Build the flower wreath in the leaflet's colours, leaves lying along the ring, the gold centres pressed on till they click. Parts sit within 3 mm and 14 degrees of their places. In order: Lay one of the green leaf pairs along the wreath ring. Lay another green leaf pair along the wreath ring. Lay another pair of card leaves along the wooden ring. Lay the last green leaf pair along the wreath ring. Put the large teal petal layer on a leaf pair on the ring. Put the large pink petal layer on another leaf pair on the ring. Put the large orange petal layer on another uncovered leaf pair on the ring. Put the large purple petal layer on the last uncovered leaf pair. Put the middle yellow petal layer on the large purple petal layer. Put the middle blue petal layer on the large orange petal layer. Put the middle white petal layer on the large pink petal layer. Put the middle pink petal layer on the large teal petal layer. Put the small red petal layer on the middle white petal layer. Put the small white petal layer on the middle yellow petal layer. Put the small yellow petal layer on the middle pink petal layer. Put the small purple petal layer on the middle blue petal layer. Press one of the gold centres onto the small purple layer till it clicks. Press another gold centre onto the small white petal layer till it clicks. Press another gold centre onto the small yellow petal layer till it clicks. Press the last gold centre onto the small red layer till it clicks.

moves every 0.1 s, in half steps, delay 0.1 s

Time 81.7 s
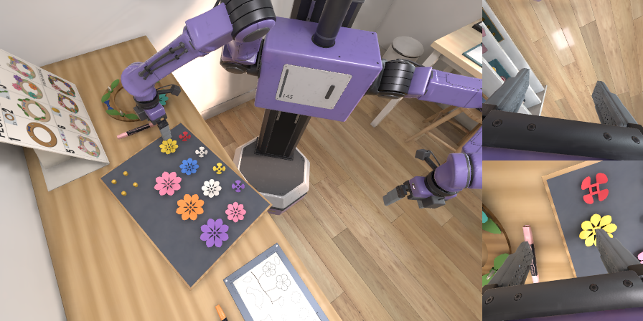C562 R442672367499600501563501423094e510568367 L633666305501600500600499493094e694614362

R533500369497522500500e500494508
R534500367497522500500e492496506
R534502367497522500500e484500499
R531510373497522500500e483510486
R528518384497520500500e479516476
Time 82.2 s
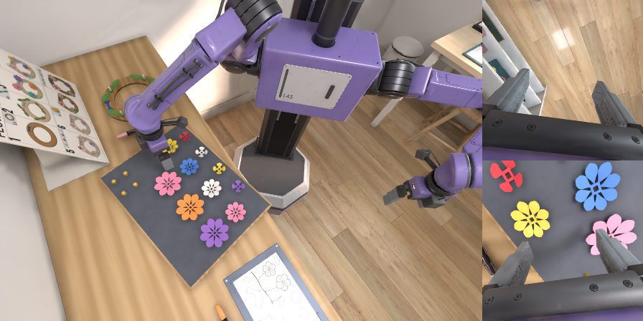C562 R449672341500600501550501414094e511568367 L633666305501600500600499493094e694614362

R521530411499516499500e473518476
R514534441499512499500e475516480
R509528469497508500500
hold
R501504496
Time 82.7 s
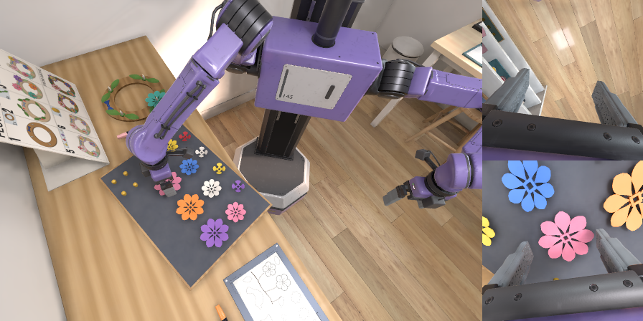C562 R453677323500600501540501408094e507571362 L633666305501600500600499493094e694614362

hold
R499500499500500500500
hold
hold
hold
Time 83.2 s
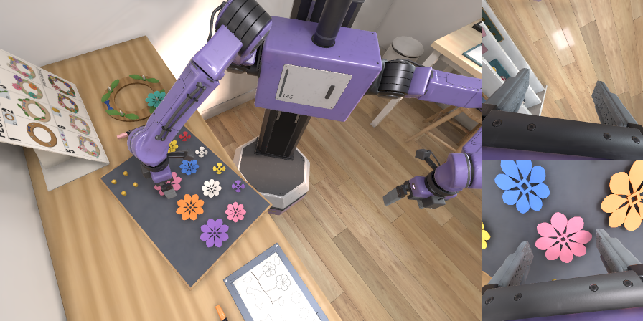C562 R453678323500600500540500408094e507572362 L633666305501600500600499493094e694614362

R500512500
R499524499500500500497
R499526499
R499518499500500500497
hold
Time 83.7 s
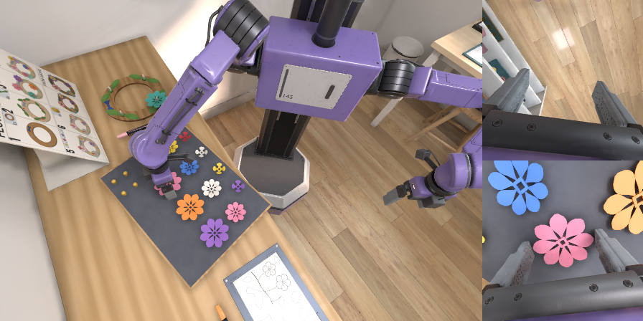C562 R453681323500600500540500408089e506573361 L633666305501600500600499493094e694614362

R501502501500500500497
R500500503
hold
R499500501500500500497
hold
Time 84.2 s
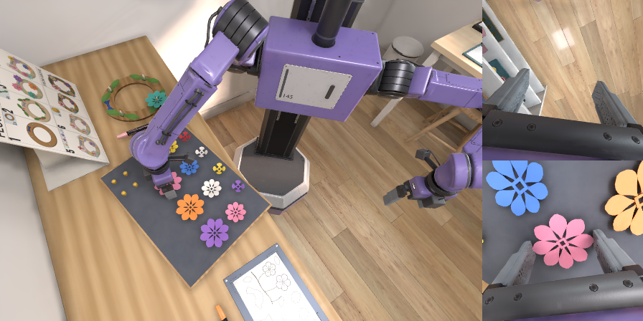C562 R453682323500600500540500408086e506573361 L633666305501600500600499493094e694614362

hold
R500500500500500500497
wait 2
R500500500500500500497
hold
R500494500
R496472504500498500500
R489448514500494500497
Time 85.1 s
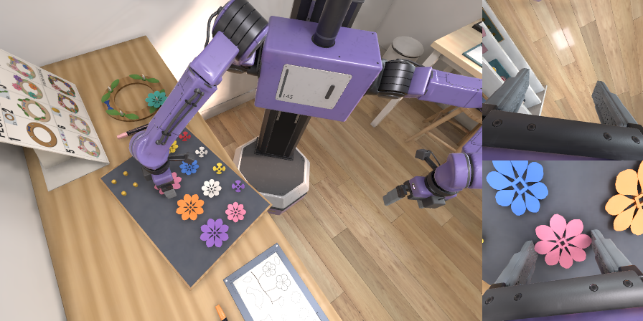C562 R453682323500600500540500408081e506573361 L633666305501600500600499493094e694614362

R467440544500488500500
R448450575500482500500
R429470602500478500500
R421486610500476500500e449472542
R418496616501474499497e442480541
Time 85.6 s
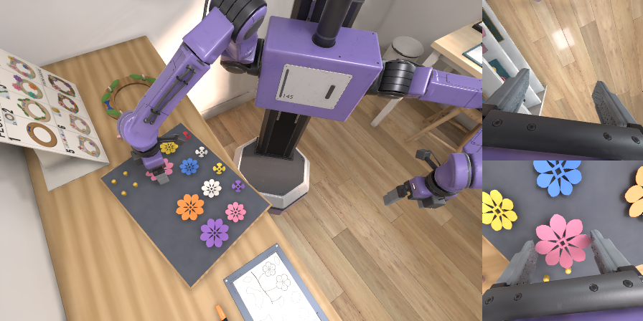C562 R446672333499600500548500412079e503567368 L633666305500600500600500493094e694614362

R418500616501476499496e438484540
R418500616500476500508
R418500616501476501508
R416500617501476501500
R416500617501476501500
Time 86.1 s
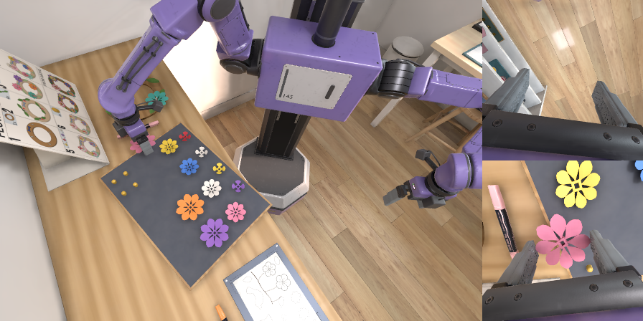C562 R429671356500600499563499422078e489563378 L633666305500600500600500493094e694614362

R416500617501476501500e433504549
R416502614501476501500e441510537
R418502613501476501500e443518520
R422504606501476501500e446522514
R436508589501480501500e452524506
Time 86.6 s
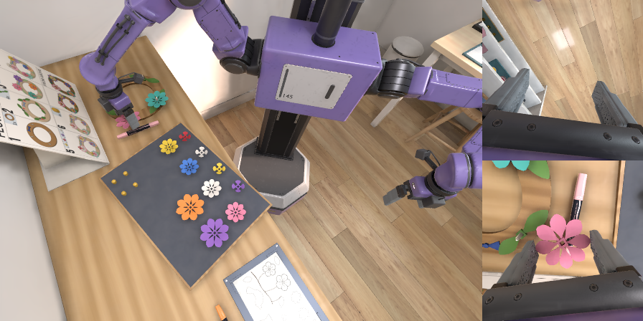C562 R411672380501600499575499434077e476564387 L633665305500600500600500493094e694614362

R453512566501486501500e462524499
R472510540501492501500e477518494
R486506517e489510494
hold
hold
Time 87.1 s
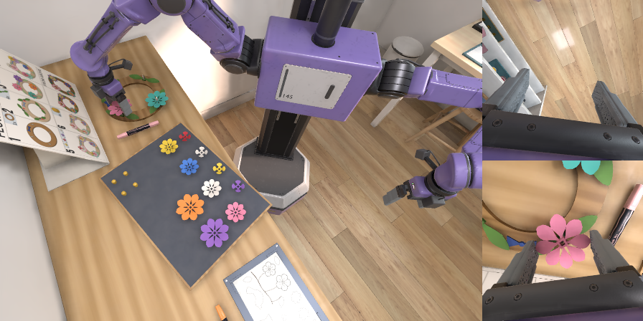C562 R402674393500600500581500442077e468568388 L633666305501600500600499493094e694614362

hold
R496504496
R492508492
R492512492
R494516494
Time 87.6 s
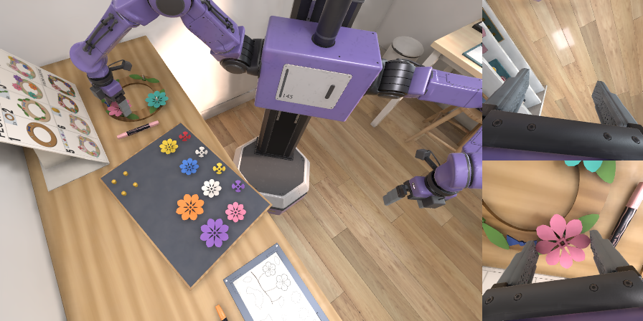C562 R401674393500600500581500442077e468568387 L633666305501600500600499493094e694614362

R499518499
R501518499
R503522500
R503526500
R500526500
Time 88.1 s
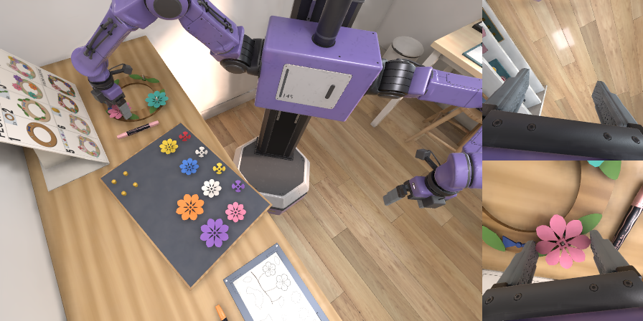C562 R401678392500600500582500442078e466570387 L633666305500600500600500493094e694614362

hold
R499504501500500500508
R500498500499500501508
R501498501499500501508
R500500500500500500508
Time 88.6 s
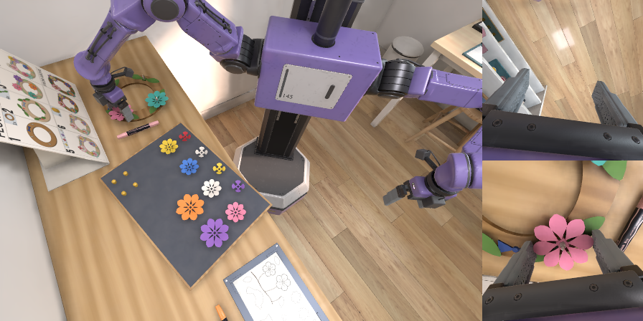C562 R401680392500600500581500442084e464571387 L633666305501600500600499493094e694614362

R500500500500500500508
hold
R500500500500500500508
hold
hold
R500498500500500500510
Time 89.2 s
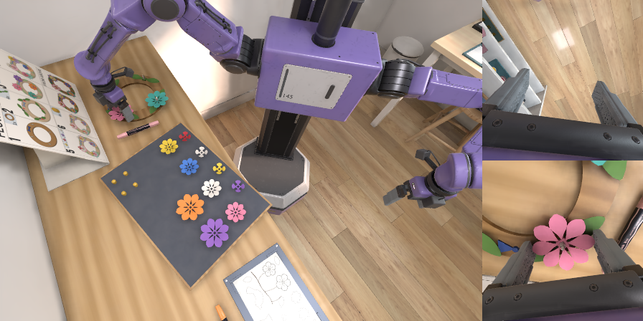C562 R401680392500600500581500442087e464571387 L633666305501600500600499493094e694614362

R501494499
R504472496
R510452487500498500500
R531448460500496500500
R555458431500494500500
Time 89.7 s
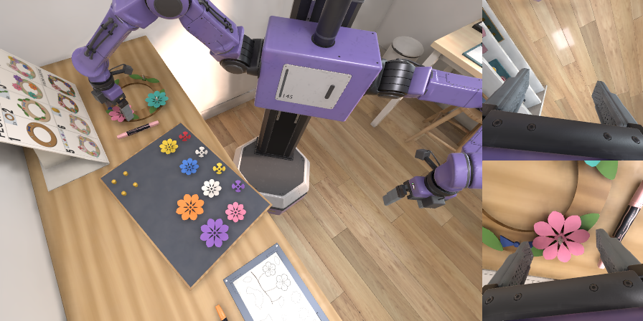C562 R402676391500600500582500442094e467569387 L633665305501600500600499493094e694614362

R575476408500492500500
R582490398500492500500e574484455
R585498395501492499500
R585500395501492499500
R585502395500492497500
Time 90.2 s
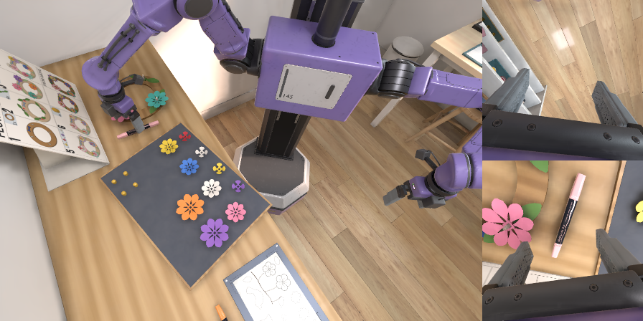C562 R417671372499600500585501447094e481564380 L633665305501600500600499493094e694614362

R585500395499492499500
R585500395499492499500
R585500395499492499500
R585502395499492499500e564510470
R585502395499492499500
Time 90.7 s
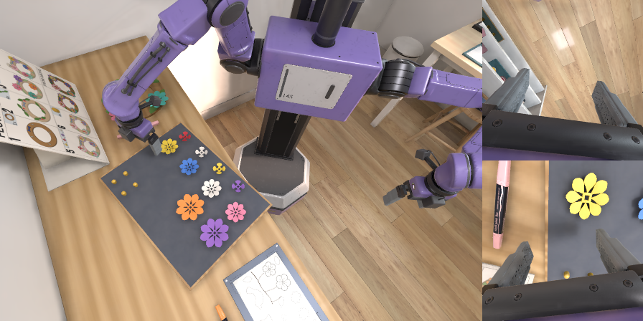C562 R435671350500600500588500452094e495564374 L633666305501600500600499493094e694614362

R585500395499492499500
R586500394499492499500
R585500393499492499500
R585502395500492500500
R585502393500492500500e525514483
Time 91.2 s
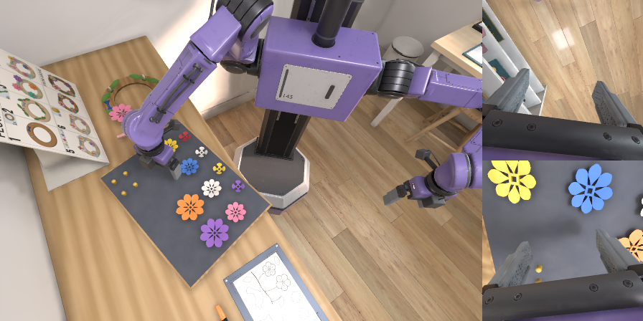C562 R452672329500600500590500457094e507567368 L633665305501600500600499493094e694614362

R585502395499492499500e507510487
R581508400499492499500e490510487
R572518408499494499500e489516480
R555528428499494499500e492520475
R537534452e494522475
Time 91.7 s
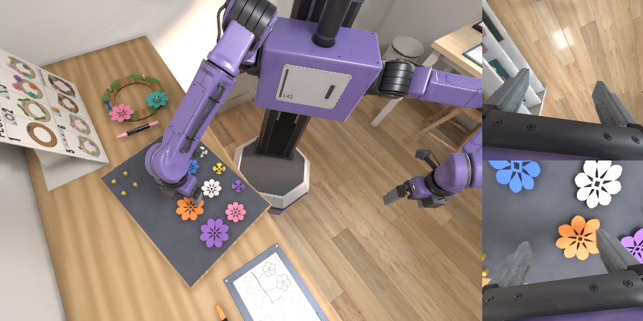C562 R469674308500600501592501462094e510570364 L633665305501600500600499493094e694614362

R518526476
hold
hold
hold
hold
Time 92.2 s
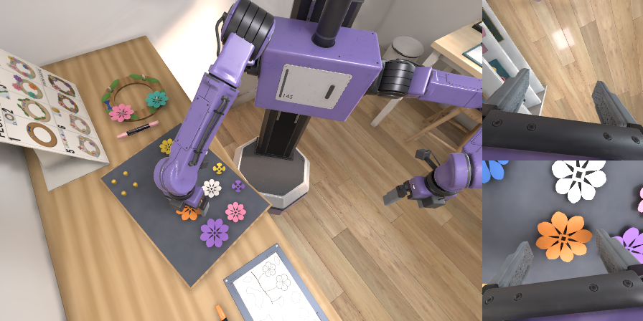C562 R473678304500600500593500463094e509573361 L633665305501600500600499493094e694614362

R501516499
R503528500500500500497
R503528500
R500518500500500500497
hold
R500502500500500500497
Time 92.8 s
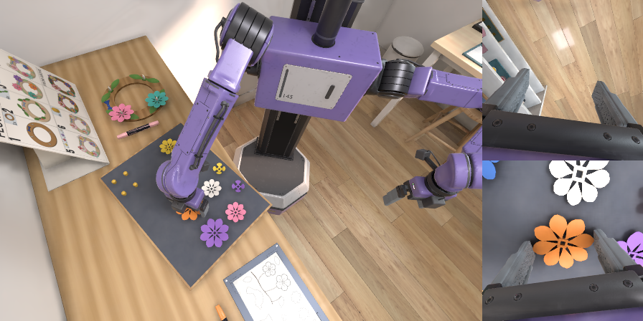C562 R473681303500600500593500463088e509575359 L633666305501600500600499493094e694614362

hold
R500500500
R500500500500500500497
hold
hold
R500500500500500500497
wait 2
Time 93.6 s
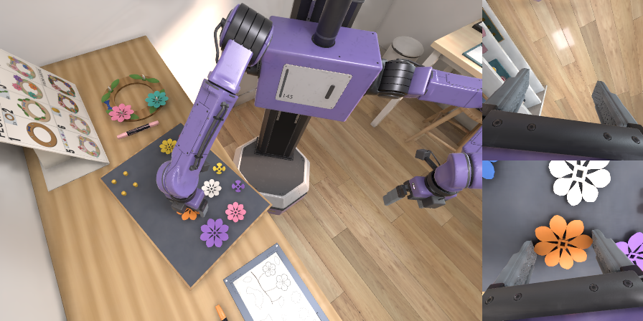C562 R473682303500600500593500463083e509575359 L633666305501600500600499493094e694614362

hold
R497472508500504500497
R491446520500508500500
R477436554499516501500
R462446589500522500500
R450468617500526500497
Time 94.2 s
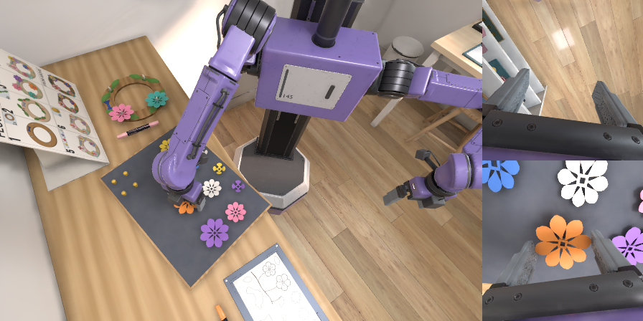C562 R471674308500600500591500458080e510571363 L633666305501600500600499493094e694614362

R445486629501526499500e496460555
R443496633500528500500
R443500633500528500500
R443500633501528501500
R445500634503528500500
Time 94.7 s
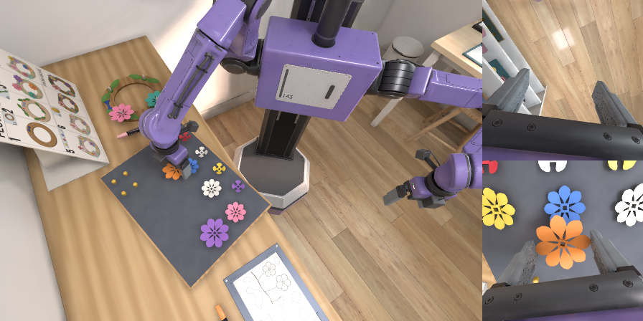C562 R459671334500600499581499441079e508562375 L633666305501600500600500493094e694614362

R443502636503528500497
R442502634501528499496
R442502634501528501508e482490524
R443500633501528501508e490500501
R445500634501528501500e494510477
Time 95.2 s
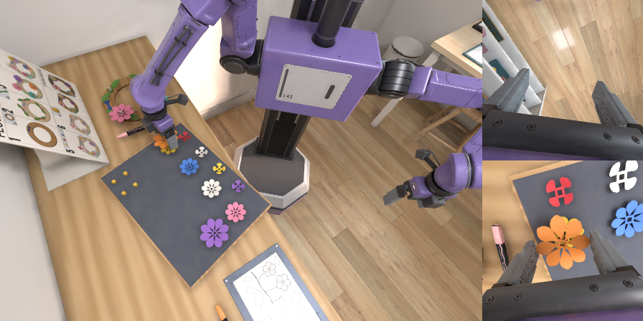C562 R447671362500600499567499426077e503558385 L633665305501600500600500493094e694614362

R443500633501528501500e482512473
R442500634501528501500e468516473
R440500636501528501500e449512489
R440500636503528500500
R440500636503528500500e426510508
